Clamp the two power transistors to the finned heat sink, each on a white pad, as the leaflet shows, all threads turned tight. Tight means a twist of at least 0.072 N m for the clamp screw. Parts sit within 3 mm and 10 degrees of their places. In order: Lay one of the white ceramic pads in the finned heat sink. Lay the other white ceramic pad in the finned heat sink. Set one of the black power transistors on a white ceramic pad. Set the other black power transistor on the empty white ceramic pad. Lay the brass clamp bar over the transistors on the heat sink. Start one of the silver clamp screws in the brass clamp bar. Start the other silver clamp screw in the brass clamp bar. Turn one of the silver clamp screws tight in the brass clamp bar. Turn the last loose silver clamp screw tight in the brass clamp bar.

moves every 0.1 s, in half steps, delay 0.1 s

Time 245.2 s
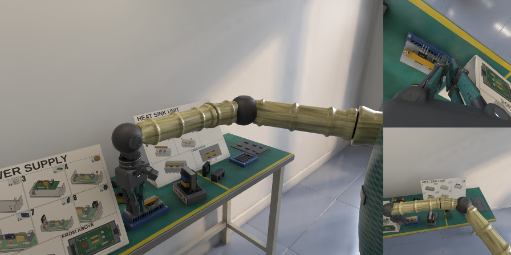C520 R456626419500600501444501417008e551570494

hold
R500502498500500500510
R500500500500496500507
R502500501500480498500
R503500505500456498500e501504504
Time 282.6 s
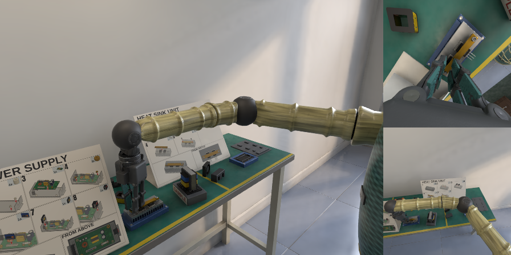C520 R454626425500600500591500459015e552572496

hold
hold
hold
R503502497500522500500
R507504496500552500500e498502500
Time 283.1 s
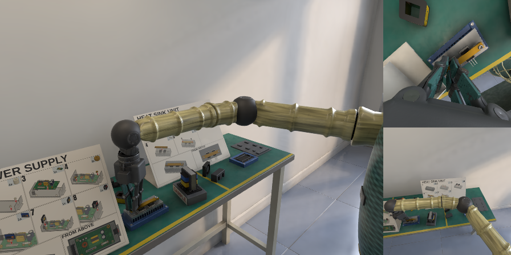C520 R454626425500600500596500473008e552571496

R509504494500576500500e503504505
R511506493500592500500e498504500
R510506491500598498500e500506500
R510506489500600498500e500502498
R507506488500600498500e499500496
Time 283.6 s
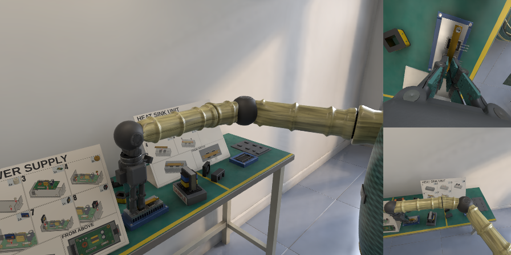C520 R456626424499600500558501419008e552572497

R502504485500600498500e498500492
R500504485498602500500e496500493
R498504486498598500500e496506493
R497504488498590500500e493504489
R496504491500564498500e495500489
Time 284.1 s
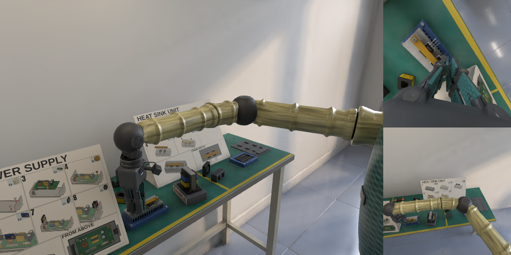C520 R457626420499600500463500407008e551571494

R499504494500530500500
R500504498
hold
R500504500498500499520
hold
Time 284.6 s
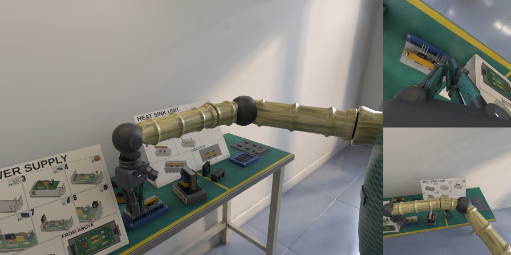C520 R456626419500600501444500417008e551571494

R500500498
R500500500
hold
R502500501500488500500
R503500503500466500500e501504504
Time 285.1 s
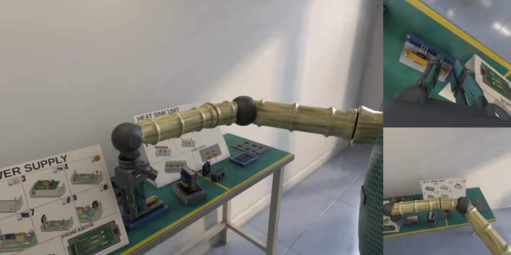C520 R456626419500600500445500416028e551571494

R504500507500440500500
R503500512500416500500e504500509
R501500512502402500500e506502509
R499498513502398500500e506504509
R495498514500400500500e504500507
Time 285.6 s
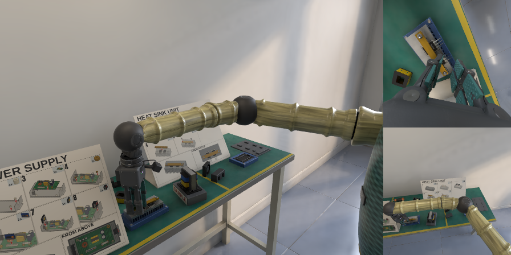C520 R457626422500600500512500401028e552571496

R495498512500402500500e501504504
R494500510500402500500e500502502
R492502508500402500500e500502500
R489500507502412500500e496500493
R491498504502430500500e496502493
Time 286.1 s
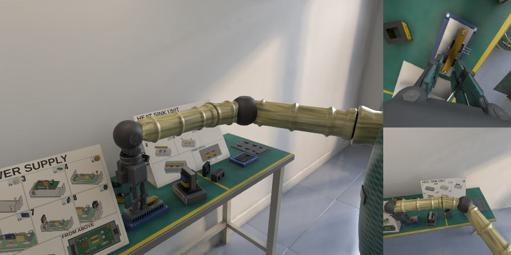C520 R455626425500600500586500449028e552572496

R494500501500454500500
R498502500500478500500
R500500500
hold
hold
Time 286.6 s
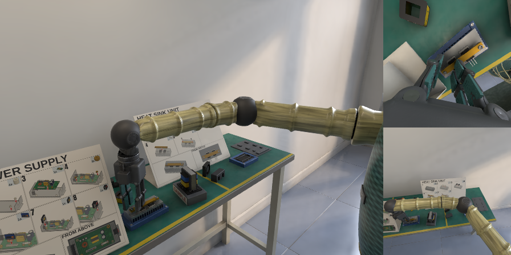C520 R454626425500600500597500476028e551572496

R500496500
R502490500
R504480499500502500500
R507472502500506500500
R516462506500508500500
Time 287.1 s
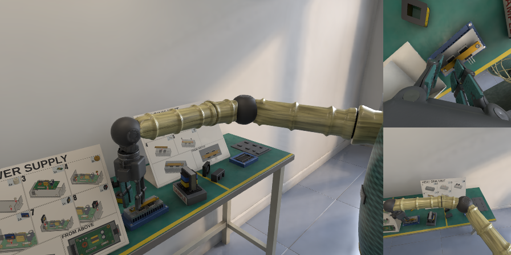C520 R454622425500600500597500474028e552569496

R527454508500510500500e517482527
R534450510500510500500e518480529
R537454509500510500540e518478529
R540454510500510500540e521478532
R542454510500510498540e520480530
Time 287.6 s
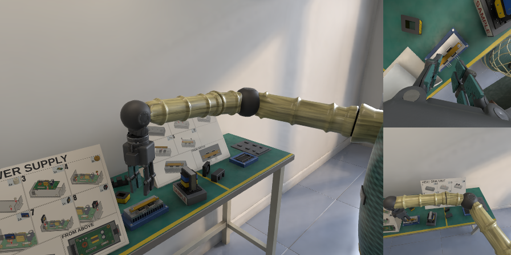C520 R462611428499600500594501466042e555564502

R540456512500510498540e520480528
R540458510500510498527
R534464510500510500500
R526472506500508500500
R517484504
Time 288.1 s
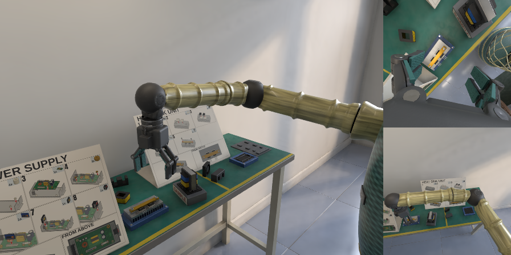C520 R473600431499600500590501457100e561558510

R509490502500502498500
R504494501
hold
hold
hold
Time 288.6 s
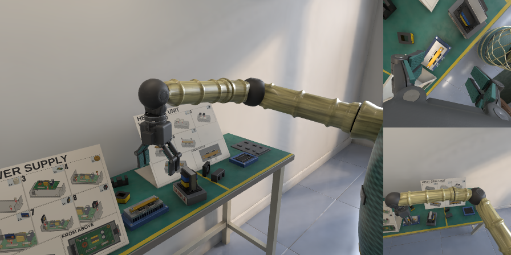C520 R474598431500600500590500456100e563556512

hold
hold
hold
hold
hold
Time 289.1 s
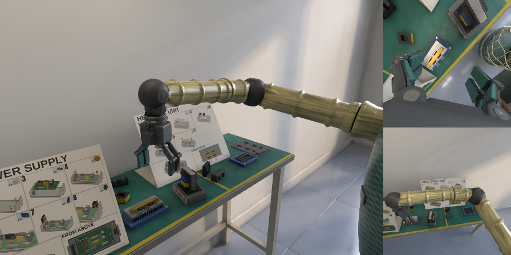C520 R474598431500600500590500456100e562556512

done
